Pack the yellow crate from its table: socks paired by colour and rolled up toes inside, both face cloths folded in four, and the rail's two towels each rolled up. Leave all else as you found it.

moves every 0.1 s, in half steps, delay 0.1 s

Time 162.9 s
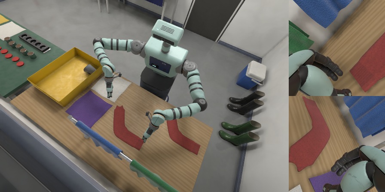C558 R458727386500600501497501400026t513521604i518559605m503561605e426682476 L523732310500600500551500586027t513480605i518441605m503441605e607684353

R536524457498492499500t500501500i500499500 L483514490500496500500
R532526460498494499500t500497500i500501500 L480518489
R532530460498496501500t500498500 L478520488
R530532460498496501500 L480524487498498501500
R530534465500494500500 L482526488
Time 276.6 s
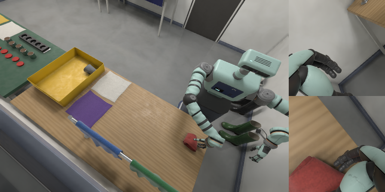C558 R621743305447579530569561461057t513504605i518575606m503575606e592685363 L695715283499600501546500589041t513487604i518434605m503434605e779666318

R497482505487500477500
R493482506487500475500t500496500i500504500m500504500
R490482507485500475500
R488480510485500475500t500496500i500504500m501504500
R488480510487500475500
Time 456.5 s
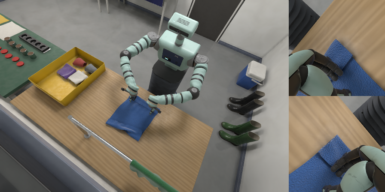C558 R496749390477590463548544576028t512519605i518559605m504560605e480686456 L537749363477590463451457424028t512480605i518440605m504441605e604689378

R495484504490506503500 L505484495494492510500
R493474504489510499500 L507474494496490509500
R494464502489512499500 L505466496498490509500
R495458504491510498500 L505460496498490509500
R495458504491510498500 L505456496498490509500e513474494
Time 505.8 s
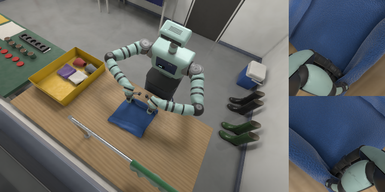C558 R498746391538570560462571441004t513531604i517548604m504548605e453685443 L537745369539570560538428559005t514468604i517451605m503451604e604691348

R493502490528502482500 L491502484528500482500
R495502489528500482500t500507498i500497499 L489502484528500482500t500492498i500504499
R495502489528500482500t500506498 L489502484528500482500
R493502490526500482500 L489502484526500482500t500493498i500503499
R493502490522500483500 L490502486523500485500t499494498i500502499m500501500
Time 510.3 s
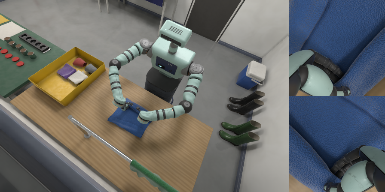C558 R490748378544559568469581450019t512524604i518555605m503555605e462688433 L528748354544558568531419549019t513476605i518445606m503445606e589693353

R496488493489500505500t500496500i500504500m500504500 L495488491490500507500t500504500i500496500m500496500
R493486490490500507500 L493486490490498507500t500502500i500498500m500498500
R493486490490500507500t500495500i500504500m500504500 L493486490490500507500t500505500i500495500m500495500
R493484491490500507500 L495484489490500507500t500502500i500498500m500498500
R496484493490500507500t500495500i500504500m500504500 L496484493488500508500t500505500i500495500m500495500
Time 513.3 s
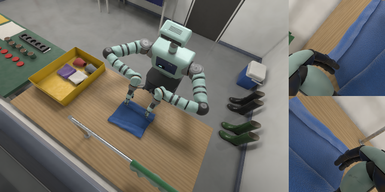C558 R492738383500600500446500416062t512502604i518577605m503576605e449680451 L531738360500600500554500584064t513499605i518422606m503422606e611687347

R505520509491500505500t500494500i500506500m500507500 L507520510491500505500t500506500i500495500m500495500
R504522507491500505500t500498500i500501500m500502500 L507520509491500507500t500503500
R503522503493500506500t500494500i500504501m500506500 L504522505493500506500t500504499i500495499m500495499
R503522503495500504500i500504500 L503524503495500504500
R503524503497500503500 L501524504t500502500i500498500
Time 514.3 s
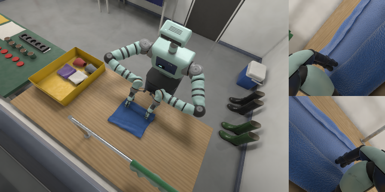C558 R493752384494599492447490416079t512493604i518582606m503585605e450692450 L532752361495599491553510584081t513507604i518414605m503414605e611698348

R500506500496500501500t500503501i500504499m501500500 L501506502497500503500t500497501i499500500m500502501
R500498500494500502500t500507502i500501500m500498500 L500498500495500504500t500493502i500503501m500503501
R500496500495500504500t500504500i500500499m500496500 L500496500495500504500t500496500i500503500m500505500
R500496500493500504500i500496500m500495500 L500496500495500504500i500506500
R500496500493500504500i500498499m500495500 L500496500493500504500t500500499i500502499m500504500
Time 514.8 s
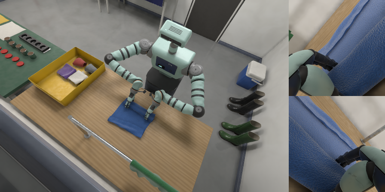C558 R493754384492599488447486416072t513498606i518583606m503583605e450693450 L532753361493599488553514584072t513501606i518417606m503417606e611700349

R500496500495500504500t500501499i500496499m500495500 L499496498493500504500t500499499i500502499m500505500
R500496500495500504500t500503500m500495500 L499496498495500504500t500497500i500503500m500505500
R499496498493500506500t500504500i500495500m500495500e503500495 L499496498495500504500t500496500i500505500m500505500
R499496498493500506500t500505500i500494500m500495500 L500496500493500504500t500495500i500505500m500505500
R499498498493500504500t500507500i500494500m500495500 L500498500493500506500t500493500i500504500m500505500
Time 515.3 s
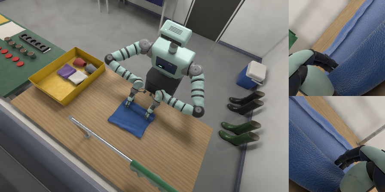C558 R492753383488598482448478418062t513501605i518576605m503575605e450694450 L531753360489598482553521582061t513498605i518424605m503425605e611701349

R499498498495500504500t500504500i500495500m500495500 L500498500495500505500t500496500i500505500m500505500
R499498498495500504500t500507500i500494500m500495500 L499498498495500504500t500494500i500505500m500505500
R499498498493500504500t500505500i500495500m500495500 L499498498493500504500i500505500m500505500
R500498500493500504500t500507500i500495500m500495500 L499498498493500504500t500493500i500505500m500505500
R500498500493500504500i500495500m500495500 L499498498493500504500t500491500i500505500m500505500
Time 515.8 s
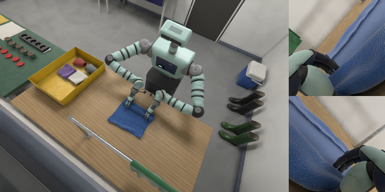C558 R492753382485596477448472419046t513509605i518567605m503567605e450696450 L531753359485596477552528581048t513492605i518431605m503433605e612703350

R499498498493500504500t500506500i500495500m500495500 L500498500493500504500t500494500i500505500m500505500
R499496498493500506500i500495500m500495500 L500496500493500504500i500505500m500505500
R498496501495500505500t500506500i500495500m500495500 L498496501495500504500t500494500i500505500m500505500
R500496500495500504500t500509500i500495500m500495500 L498496501495500504500t500496500i500505500m500505500
R499496498493500504500t500504500i500495500m500495500 L500496500495500504500t500496500i500505500m500505500
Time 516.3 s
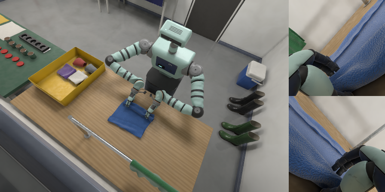C558 R491753381481594471450466421032t513515605i518560605m503560606e450698450 L530753358482594471550534579032t513484605i518438605m503440605e612705350

Rt500505500 L500496500495500504500t500495500i500505500m500503500
Rt500503499
Rt501510498i500494499m500497499 Lt500493499i500504499m500502499
Rt501515496i500491497m500495498 Lt501488497i500508498m500506499
Ri500491497m500495498 Lt501487496i500509497m500506498
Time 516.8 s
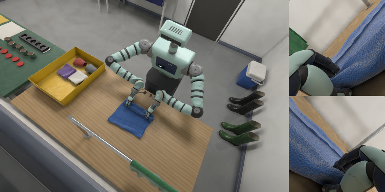C558 R491752381480593469450463421018t513524604i518554605m503555605e451699450 L530752358480593469550537578020t513477604i518445605m503445605e612705350

Rt501509497m500496498 Li500507498
Rt500503500i500497500m500497500 Lt500495499i500504500m500502500
Rt500500501i500498500m500499500 Lt500499500i500502500
Rt499499501i500499500 Lt500500501i500501500
Ri500499500m500498500
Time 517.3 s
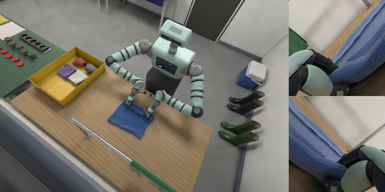C558 R491752381480593469450463421012t513528604i518552605m503553605e451699450 L530752358480593469550537578013t513474604i518448605m503448605e612705350

Rt499499500 Lt499500500
Rm500499500 Li500501500
Rt499499500 Lm500501500
Ri500500501 Lt500499500
Rt500499500 L502498501502500499500t500500501
R502496501503500497500 L502496501503500497500i499500500
R502494501509500493500 L500494500507500496500t500499500e496482495
R501494502512500492500 L500494500510500493500i500501500m500502500
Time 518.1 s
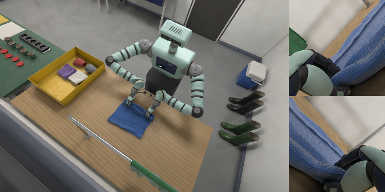C558 R491752381481594471450465421015t513525604i518552606m503552605e450697450 L530752358482594471550535579016t513476605i517448605m503449605e612704350

R501494502512502492500 L501494502514500490500
R501492502514500490500e499476496 L501492502516500489500
R502490501515500487500i500500499e497470497 L502490501518500489500
R502490499519500486500 L502490499520500488500
R500490500523500485500 L500490500523500485500
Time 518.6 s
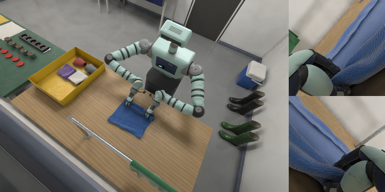C558 R492751381490598484447481417015t513524604i518552605m503552605e450691450 L530751358490598485553518583015t513476605i518448605m503450605e611698348

R501490502525500485500 L501490502525500485500
R501488502527500484500 L501490502525500485500
R501488502526500482500 L501490502526500482500
R501488502526500482500 L501488502526500482500
R500490500526500482500 L501488502526500482500
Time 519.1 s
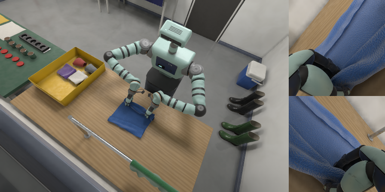C558 R492750382505599508446510416015t513524604i518552605m503552605e450685449 L531750359506599509553490584014t513476605i518448605m503450605e610692348

R502490499526500482500 L502488499526500482500
R500490500527500484500 L500490500527500484500
R500490500527500484500 L500492500527500484500
R500492500526500482500 L500494500526500482500
R500494500524500483500 L499494498524500483500
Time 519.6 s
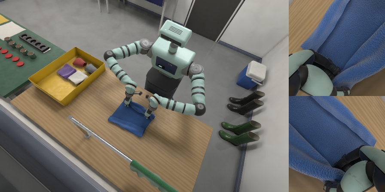C558 R492748382521592533450539423015t513524604i518552605m503552605e452682446 L531748359521592534549460577014t513476605i518448605m503450605e606689348

R499496498524500483500 L499494498524500483500
R497496497527500484500 L499496498526500482500
R497496497527500484500 L496496495527500484500
R496496495524500483500 L496496493525500485500
R496496495524500483500 L496496493524500483500
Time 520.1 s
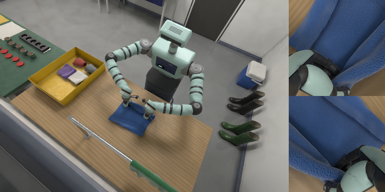C558 R492747382533578553458562434015t513524604i518552605m503552605e455683441 L531747359534578553542437566014t513476605i518448605m503450605e601688349

R496498495527500484500 L496498493526500482500
R494498493527500484500 L495498491524500483500
R494498493525500485500 L493498491525500485500
R496498493525500485500 L493498490525500485500
R495498491525500485500 L493500490524500483500
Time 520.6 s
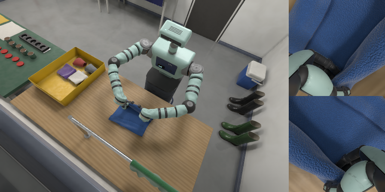C558 R491746380545554571471584455015t513524604i518552605m503552605e463686431 L529746356545554571529416545014t513476605i518448605m503450605e587690353

R495498491523500485500 L495500491523500485500
R496500493521500486500e553536460 L495498491519500486500
R497500497516500489500e550540465 L494496493516500489500
R498500501512500492500 L498498499510500491500
L503498503505502495500
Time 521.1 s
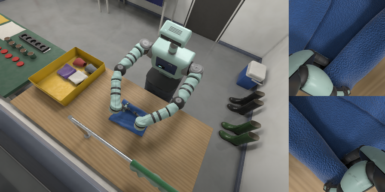C558 R489746378551534579482594471015t513524604i518552605m503552605e473692423 L527746353550534580518406528014t513476605i518449605m503450605e574693361

hold
L505498505500500500500
hold
hold
hold
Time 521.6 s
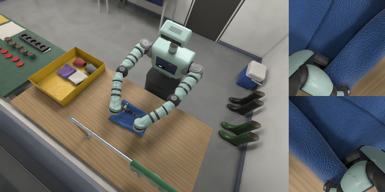C558 R489746378551531580483595474015t513524604i518552605m503552605e476694421 L527746353551531580516405526014t513476605i518449605m503450605e569695365

hold
R504496505
hold
R502496506
R502496506
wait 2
R504498507497500503500 L508498506497500503500
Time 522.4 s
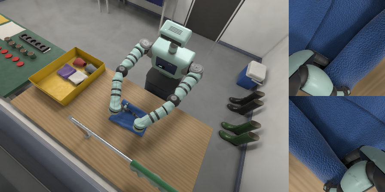C558 R489746378551531580483595474015t513524604i518552605m503552605e476693422 L527746353551531580516405526014t513476605i518449605m503450605e569695364

R507500509491500505500e481508514 L509500510491500507500
R507502510488500508500e471508523 L510500514486500510500
R508504512484500511500 L510502514484500511500
R508504512482500511500 L510504512483500513500e545506475
R507504510482500509500 L510504512483500513500
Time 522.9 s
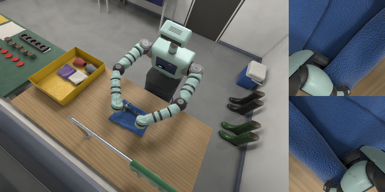C558 R490748379548543576477590464015t513524604i518552605m503552605e466693429 L528748355549543576523410536014t513476605i518448605m503450605e583694355

R507502509486500508500 L509502510486498510500
R504500507490500507500 L506500507491500507500
R504500505493500504500t500499500i500501500m500501500 L504498505493500504500i500499500m500498500
R501496504495500504500t500498501i500503501m500504501 L503496503493500504500t499500500i500498500m500497500
R501494502493500504500t500496500i500506500m500506500 L502494501493500504500t500505500i500493500m500492500
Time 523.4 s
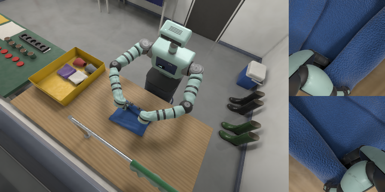C558 R491749381545554571471584454016t513524604i518553605m503553605e462693433 L529749357545555570530416546015t513475605i518448605m503449605e589693352

R502492501491500507500t500497500i500504500m500504500 L502492501491500507500t500501500i500497500m500496500
R503492503490500507500t500495500i500506500m500506500 L501492502490500507500t500506500i500493500m500492500
R501492502490500507500t500498500i500502500m500503500 L502492501490500507500t500502500i500498500m500498500
R501492502489500505500t500495500i500505500m500505500 L501490502490500507500t500506500i500494500m500494500
R500492500489500505500t500498500i500502500m500502500 L499492498491500507500t500502500i500499500m500499500
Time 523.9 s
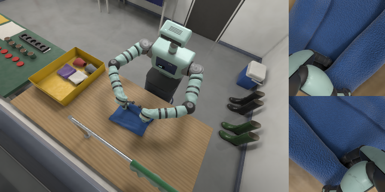C558 R491749381542562566467578448028t513519604i518560605m503560605e459692435 L529749357542563566534422553027t513480605i518441605m503441605e593692351

R496492495491500507500t500495500i500504500m500504500 L496492495491500507500t500505500i500495500m500495500
R493492491493500506500t500497500m500502500 L496492493491500505500t500502500i500499500m500498500
R493492490493500506500t500496500i500504500m500504500 L495492489493500504500t500505500i500495500m500495500
R492492488491500505500i500502500m500502500 L492494488493500506500t500502500i500499500m500499500
R492492488491500505500t500496500i500504500m500504500 L490492486491500507500t500505500i500495500m500496500
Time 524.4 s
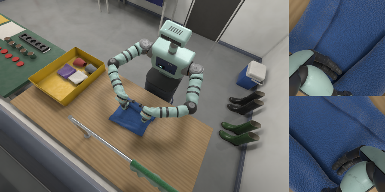C558 R489747378538569561463572441037t513515604i518564605m503564605e458691437 L528747354539570560538428559036t512484605i518437605m503436606e594691351

R490492488491500507500t500498500i500502500m500502500 L492490488491500505500t500502500i500498500m500499500
R492490488491500507500t500496500i500504500m500504500 L493490490491500505500t500505500i500495500m500495500
R495488489490500507500t500498500i500502500m500502500 L493490491490500507500t500502500i500499500m500498500
R496486493486500508500t500495500i500504500m500504500 L496486493486500510500t500505500i500495500m500495500
R497482497482500511500t500498500i500502500m500502500 L498480494482500511500t501502500i500498500m500498500
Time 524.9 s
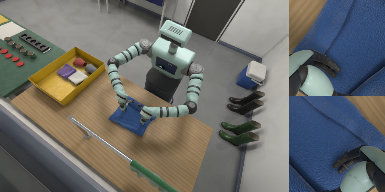C558 R487746374534578553459563434046t512510604i518569605m503569605e457690437 L525746350534578553542437565046t512490605i518432605m503431606e595690350

R497476497480500512500t500495500i500505500m500505500 L499476496480500512500t501505500i500495500m500495500
R497474497480500512500t500498500i500502500m500502500 L499476496481500514500t500502500i500498500m500498500
R500476500480500512500t500495500i500505500m500505500 L500478500483500513500t500505500i500495500m500495500
R502478501483500513500t500498500i500502500m500502500 L501480502482500511500t500503500i500498500m500498500
R503480503482500511500t500496500i500504500m500504500 L501480504482500511500t500504500i500496500m500496500
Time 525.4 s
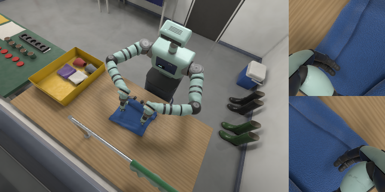C558 R486741372524589538453545424057t512505604i518574605m503574605e454687442 L524741348524589538548455575057t513495605i518426605m503426606e601687349

R504482505484500511500i500502500m500502500 L503482503482500511500t500503500
R504484507484500511500t500496500i500503500m500503500 L504482507484500511500t500504500i500497500m501496500
R504484507484500511500 L507482509484500511500i500497500
R507484509484500511500t500497500i500503500m500503500 L507484509484500511500t500503500m500497500
R507486510484500511500 L507486510484500511500t500503500i500497500m500497500
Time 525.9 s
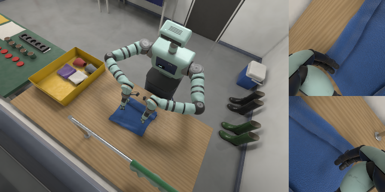C558 R486737373515596523449527419065t512500604i518578605m503578605e451685446 L524737349515596523552473581066t513500605i518421605m504421606e605685348

R508486512484500511500t500497500i500502500m500503500 L508486512484500511500
R510486514484500511500i500502500 L510488514484500511500t500502500i500498500m500498500
R511488516484500511500m500502500 L510490514484500509500
R510490514486500508500t501498500i500502500m500502500 L510490514486500508500t500501500i500498500m500498500
R508492512490500507500 L508490512490500507500
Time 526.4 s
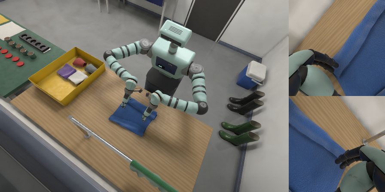C558 R488734376505600508447509416072t512497604i518581605m503581605e449684450 L526734351505600507554491584073t512503605i518418605m503418606e609684347

R507494510493500504500 L507494510493500506500
L504496507
hold
hold
hold
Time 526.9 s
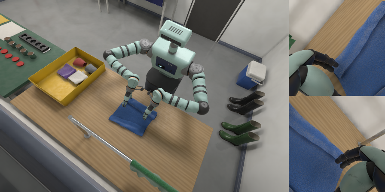C558 R489734377503600504447504416074t513496604i518583605m503583605e449684450 L527733353502600503554496584074t512504605i518417605m503417606e610684347

hold
hold
R500498500
hold
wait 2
R510500514495500504500t500503501i499499500m501499500 L511502516496500501500t500499500i499501500
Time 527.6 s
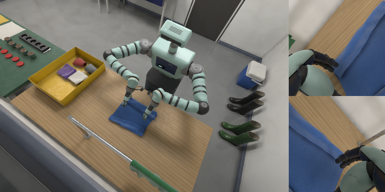C558 R489734377503600504447504416074t513496604i518583605m503583605e449684450 L527733353502600503554496584074t512504605i518417605m503417606e610683347

R518506528491500507500t500508501i499496501m501498500 L521506529493498504500t500494501i499504501m500502500
R525512539490502509500t500504500i500496500m500496500 L526510540490498507500t500496500i500505500m500504500
R529514544488502510500t500504500i500498500m500499500 L530514548486500508500
R528518542486500508500t500499499i500501499m500498500 L530520548486500508500t500499499i500502499m500504499
R526520540486500508500t500503500i500497500m500495500 L527522544486500508500t500498500i500504500m500504500
